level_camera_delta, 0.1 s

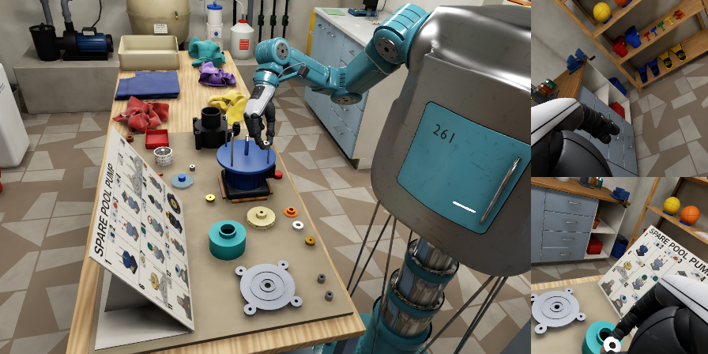R 35 468 782, 26 94 -22, -64 0 -77, 4, tips 15 34 124, 16 60 125, 7 45 63. L 367 361 71, 0 100 0, 80 0 60, 96, tips 15 12 123, 21 -106 124, 4 -106 125. Base. Camera 735, 4 59 81, 100 -7 0

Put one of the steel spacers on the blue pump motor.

R484500563500504500496t501510497i502490496m500500500 L500500500
